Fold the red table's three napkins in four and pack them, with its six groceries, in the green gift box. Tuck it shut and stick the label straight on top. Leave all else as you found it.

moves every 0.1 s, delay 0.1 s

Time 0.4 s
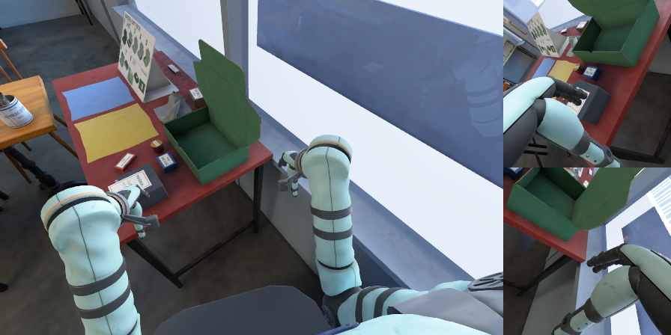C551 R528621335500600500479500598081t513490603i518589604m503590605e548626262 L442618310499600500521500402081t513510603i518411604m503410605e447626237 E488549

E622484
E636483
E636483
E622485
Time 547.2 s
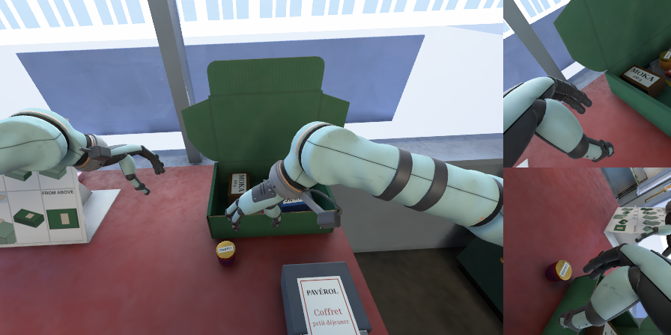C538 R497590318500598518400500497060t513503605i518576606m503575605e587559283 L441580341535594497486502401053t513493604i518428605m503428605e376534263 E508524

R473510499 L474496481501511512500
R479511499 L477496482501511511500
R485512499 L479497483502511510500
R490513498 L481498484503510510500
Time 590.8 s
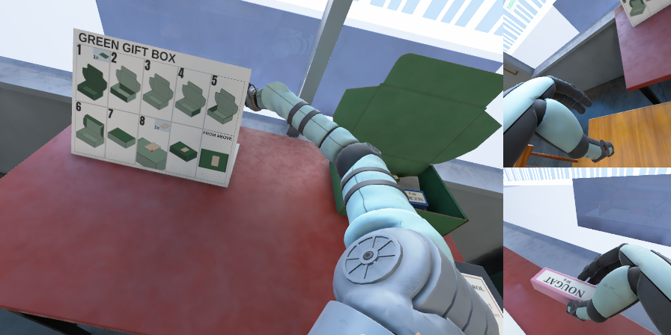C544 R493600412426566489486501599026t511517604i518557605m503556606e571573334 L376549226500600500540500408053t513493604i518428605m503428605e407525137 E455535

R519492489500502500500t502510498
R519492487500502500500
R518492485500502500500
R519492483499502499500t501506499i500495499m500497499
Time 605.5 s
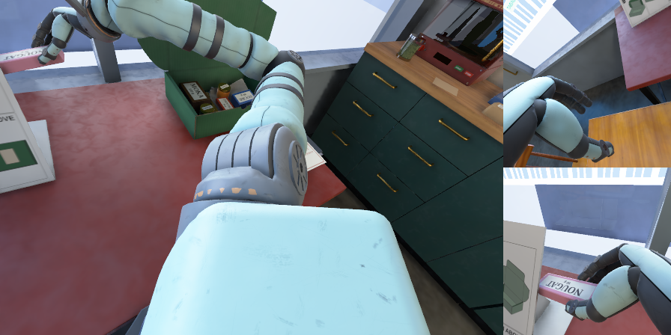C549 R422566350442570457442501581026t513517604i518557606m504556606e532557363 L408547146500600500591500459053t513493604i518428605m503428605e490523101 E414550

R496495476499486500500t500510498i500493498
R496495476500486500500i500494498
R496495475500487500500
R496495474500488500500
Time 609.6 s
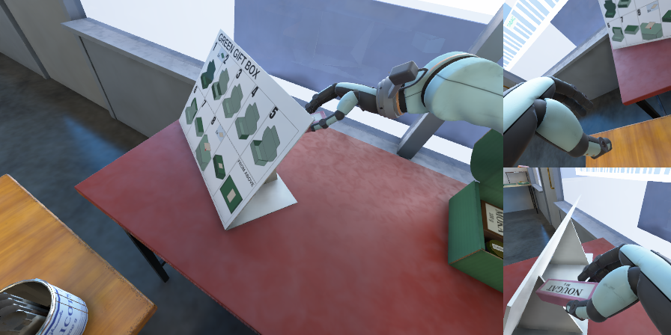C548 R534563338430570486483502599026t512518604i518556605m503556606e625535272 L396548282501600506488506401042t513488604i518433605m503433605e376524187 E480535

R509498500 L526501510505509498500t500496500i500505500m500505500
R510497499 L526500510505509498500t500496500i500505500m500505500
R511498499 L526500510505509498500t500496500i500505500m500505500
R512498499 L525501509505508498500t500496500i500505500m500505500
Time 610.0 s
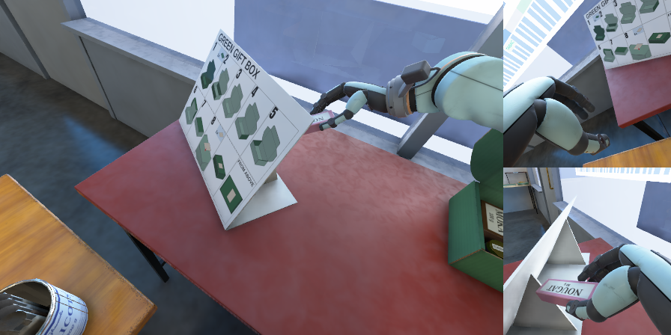C548 R538562338429570487483502599026t512518604i518556605m503556606e627539270 L407548287505599513475513404032t513484605i518439605m503440605e375524192 E480535

R512498499 L525501509505508499500t500496500i500506500m500505500
R513498499t501508499 L525501509505509499500t500496500i500506500m500505500
R513499499t501509498i499495499m500496498 L524502509505509498500t500496500i500506500m500505500
R513498499t501510498i499494499 L524502509505508498500t500495500i500506500m500505500
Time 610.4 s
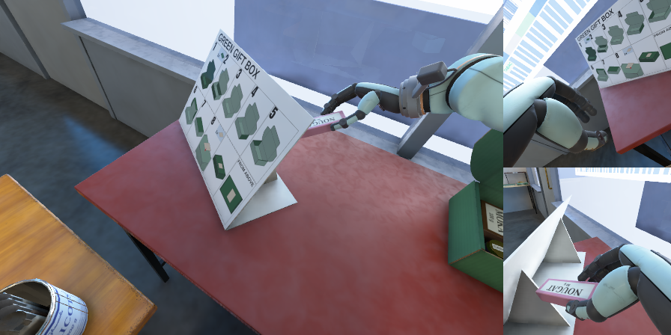C548 R544563339429570487483502599026t512518604i518556605m503556605e628545268 L418550292508598519463521409022t513480605i518446606m503445605e374525198 E480535

R514498499500501500500 L524502508505507498500t500495500i500506500m500505500
R514498498500502500500 L524502508504507498500t500495500m500505500
R515499497500503500500 L524503508504506498500t499495500e500501519
R517499497500503500500e503507491 L523504508503505497500t499495500
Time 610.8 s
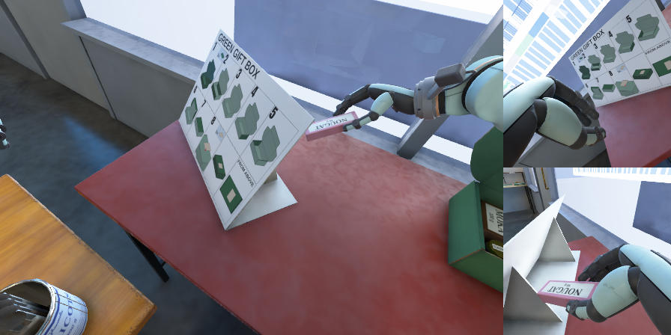C548 R550562338429570488485502599026t512518604i517556605m503556605e630549265 L429551297513596524454527415010t513474605i518452606m503451606e373526205 E480535

R518499497500503500500 L523506507503505497500t500498500
R519499496500503500500 L523508507503505498500t500495499i500503499m500502499
R521499495500504500500 L523509508504505498500t500498500i500500499m500500499
R522500495500504500500 L523510508504505497500t500498500i500499500m500499500
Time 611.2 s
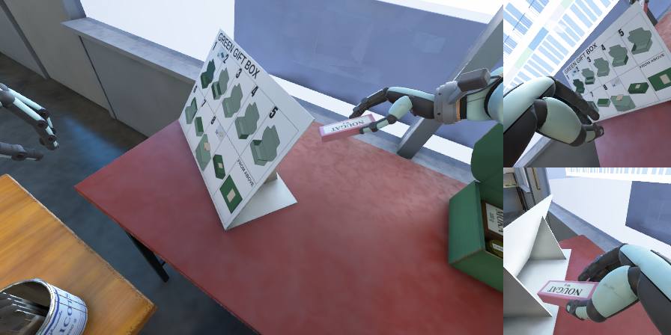C548 R559563337428569492490502599026t512518604i517556605m503556605e632554260 L440554301518595527449532420004t513470604i518454605m503453605e373527213 E480535

R523501494500503500500 L523511507503505497500i500498500m500499500
R523500494500503500500 L522512507503505498500
R525500494500503500500 L522513507503505498500
R526501493500503500500 L522514506503505497500
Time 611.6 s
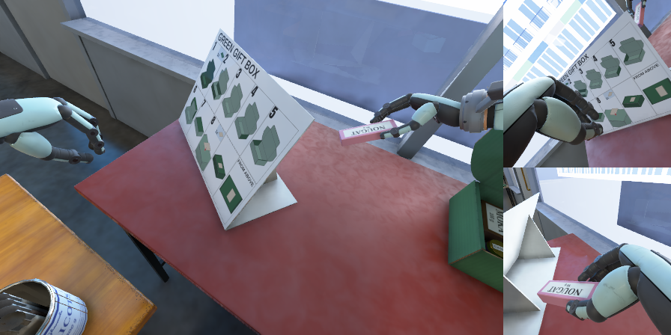C548 R568564336428569495495502600026t512518604i517556605m503556605e633560253 L449559304523593529445537425004t513469605i518452605m503452605e374531222 E480535

R527501492500504500500 L522515506504505497500
R528501492500504499500 L522516506504505497500
R529501492500503499500t500509498 L521517506503505497500
R529501492500503500500 L521517506503505498500
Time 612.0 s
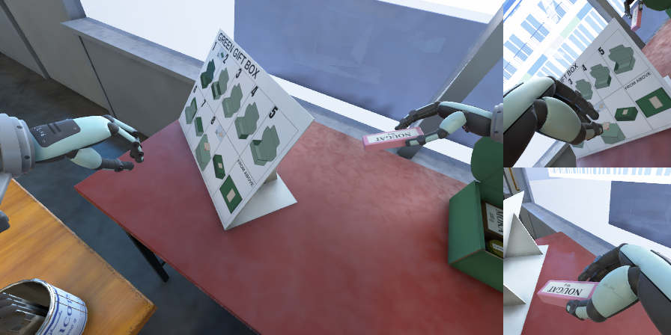C548 R581565333428569500501502600026t512518604i517556605m503556605e634564246 L460567308530590532440544433004t513469605i518452605m503452605e375538232 E480535

R530502491500503500500 L521518506503505498500
R530502491500503500500 L520517505503505497500
R524501492500503500500 L516514503503504498500
R518499494 L511510502502503499500
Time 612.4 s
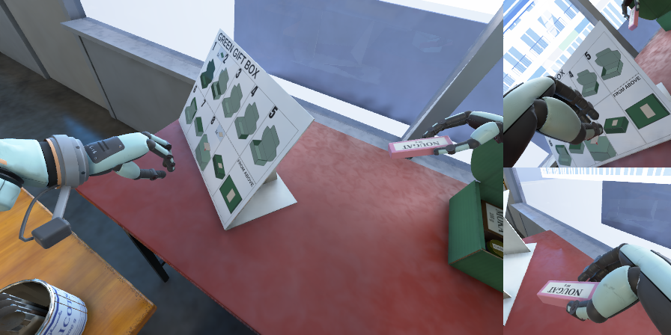C548 R595566330428569503506502600026t512518604i517556605m503556605e633568239 L469576311535588533437548439004t513469605i518452605m503452605e378547241 E480535

R509498496500501499500 L505504500501501499500
L501500499
Rt500507499i500496499m500498500
hold
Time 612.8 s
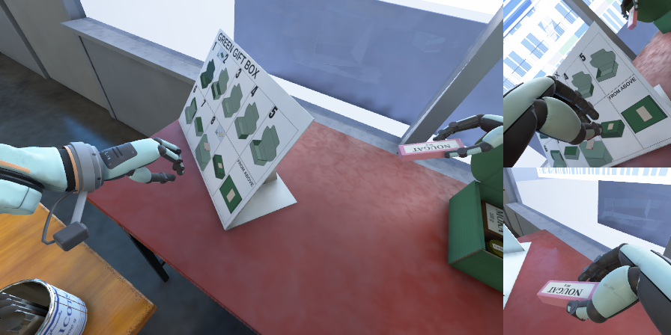C548 R598567329428570504508502600026t512518604i517556605m503556605e633569237 L472578312537587534436550441004t513469605i518452605m503452605e380551243 E480535

hold
Rm500497499
R499498499 L499499498
R498498499 L497499498
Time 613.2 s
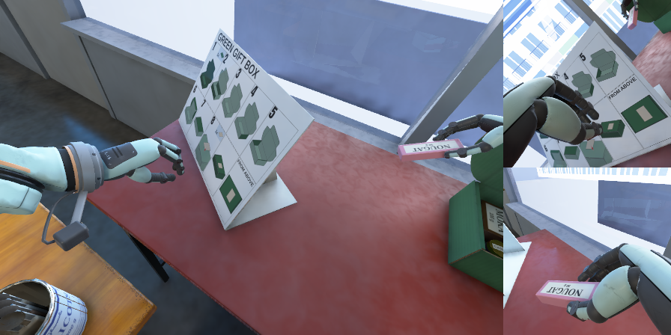C548 R598567329428570504508502600026t511518604i518556605m503556606e633569237 L472578312537587534436550441004t513469605i518452605m503452605e380551243 E480535

hold
R499498498
hold
hold
L504501499501501500500
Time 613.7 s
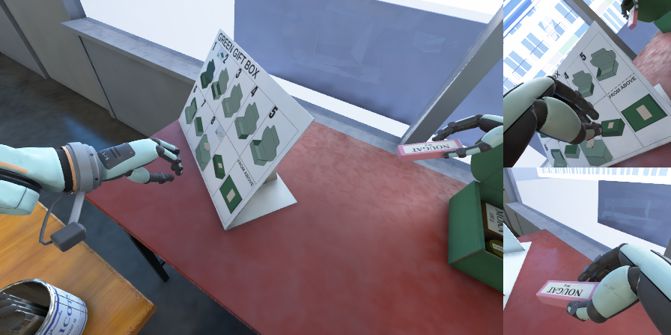C548 R598567329428570504508502600026t511517604i518556605m503556605e633569237 L471578312537587534436550441004t513469605i518452605m503452605e379551243 E480535

L509504499501501499500
L514507500501501498500
Rt502507499 L519508501502502498500
L521509501502503498500
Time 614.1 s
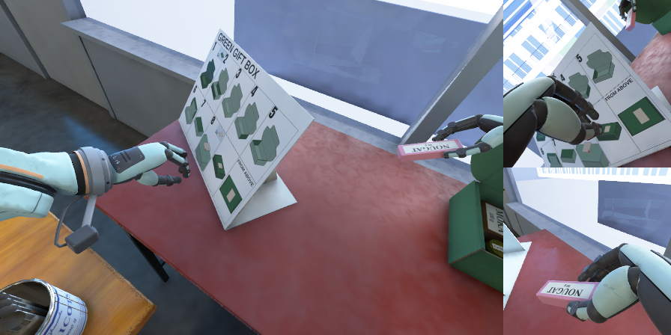C548 R598567329428570504508502600026t511517604i518556605m503556605e633569237 L475580312538586534436551442004t513469605i518452605m503452605e381555245 E480535

L520510501502503498500
L520510501502502498500
L520510501502502498500
L520509500502502498500
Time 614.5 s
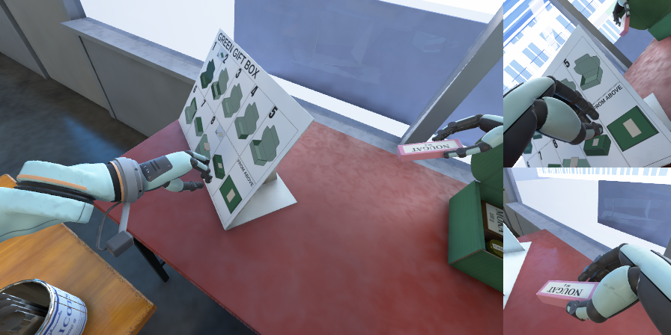C548 R598567329428570504508502600026t512517604i518556605m503556605e633569237 L484585313542584535435554446004t513469605i518452605m503452605e386564251 E480535

L519509501502502498500
L517507502
L513504503501501499500
L510501503
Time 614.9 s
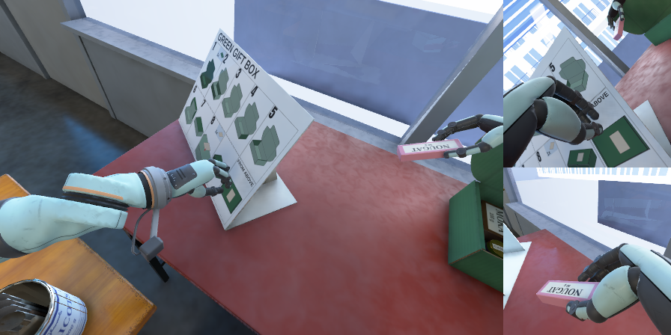C548 R598567329428570504508502600026t512517604i518556605m503556605e633569237 L492589314545582535435557449004t513469605i518452605m503452605e393572255 E480535

L509501503
L509501504
L508500504
L508500505
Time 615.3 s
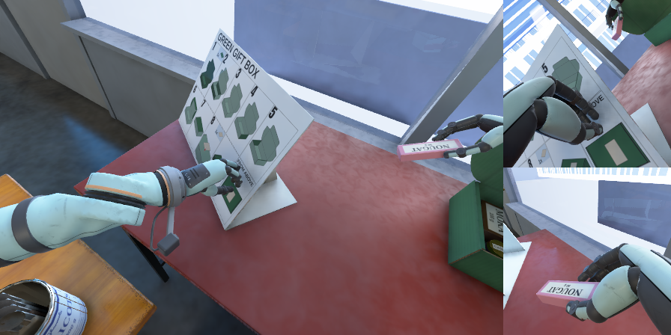C548 R598567329428570504508502600026t512517604i518556605m503556605e633569237 L498591317546582535435558450004t513469605i518452605m503452605e397575258 E480535

L509500505
L511500505
L514499506500499500500i500499501
L515499508500498500500
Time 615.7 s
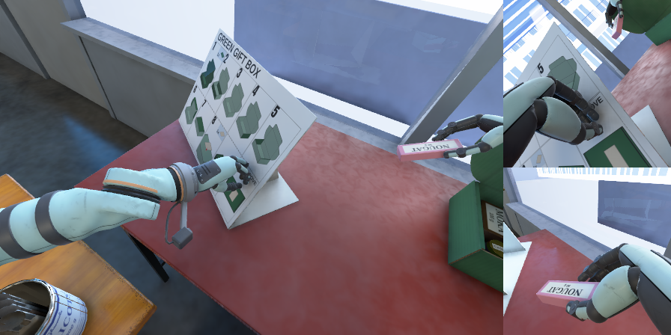C548 R598567329428570504508502600026t512517604i518556605m503556605e633569237 L502591320546582535435558450003t513469605i518453604m503452605e401576261 E480535

L515498508500498500500
L514498508501498500500
L515498507501498500500i500498501
L515499507500498500500e517500509
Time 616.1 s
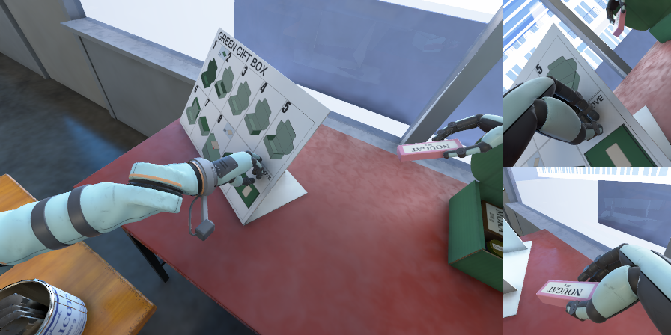C548 R598567329428570504508502600026t512517604i518556605m503556605e633569237 L509591324544582537436558448003t513469605i518454605m503452605e408578265 E480535

L515499508i500498501
L514498507500498500500
L514498507
L515498507501498500500
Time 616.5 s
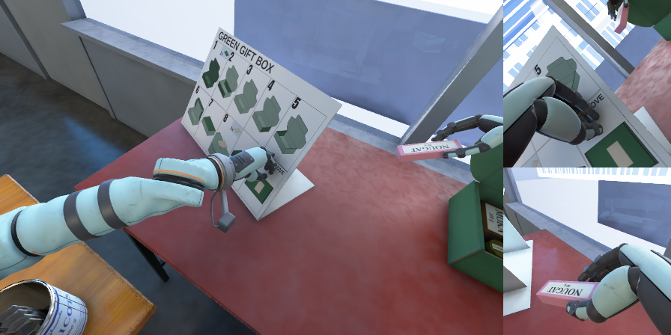C548 R598567329428570504508502600026t512517604i518556605m503556605e633569237 L515592327543582537438557447004t513469605i518453606m503452605e415578269 E480535

L515499507i500499500
L514499508500498500500
L515499508
L515499507500498500500
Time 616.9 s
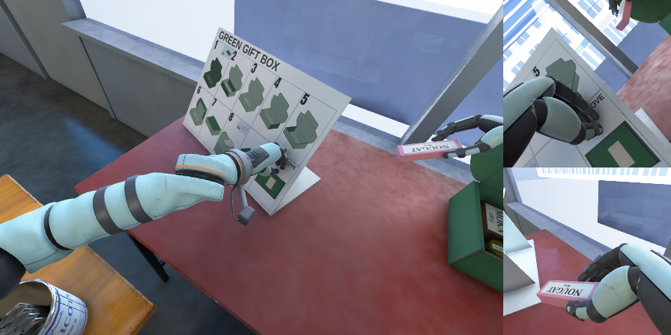C548 R598567329428570504508502600026t512517604i518556605m503556605e633569237 L522592332542582539439557445004t513469605i518453605m503452605e423579271 E480535

L514499508i501498500
L514498508
L515498507501498499500
L515498507
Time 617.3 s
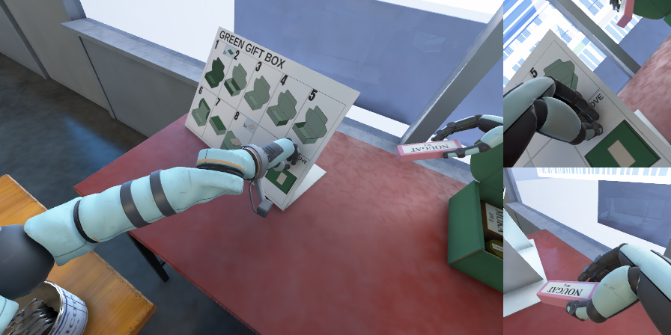C548 R598567329428570504508502600026t512517604i518556605m503556605e633569237 L528592335541582539440557444004t513469605i518453605m503452605e430579273 E480535

L515499507500498500500
L514498508500498500500i500498501
Rt500507499 L513498507500498500500
L511498505i499499501
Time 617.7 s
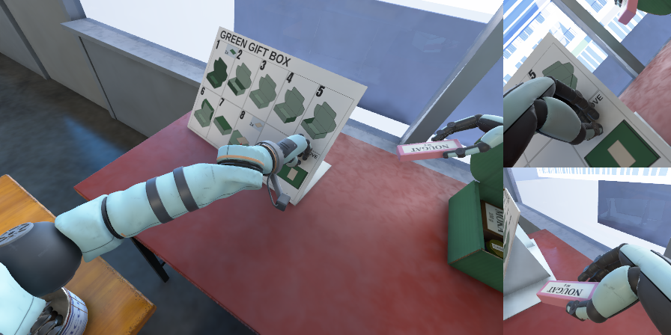C548 R598567329428570504508502600026t512517604i518556605m503556605e633569237 L535592339541582541442557442004t513469605i518452605m503452605e439579275 E480535

L508498503
L504498501
hold
hold
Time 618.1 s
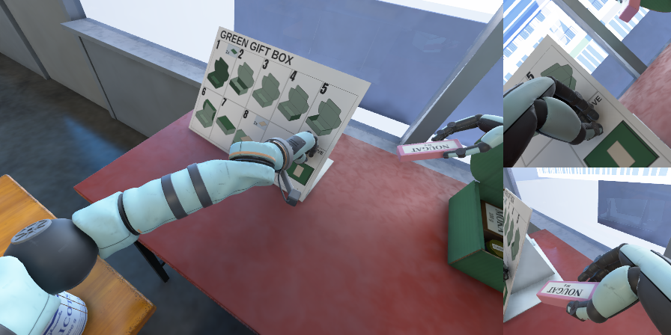C548 R598567329428570504508502600026t511517604i518556605m503556605e633569237 L539592341540582541442557442004t513469605i517452606m503452605e443578275 E480535

Li500500499
hold
hold
hold
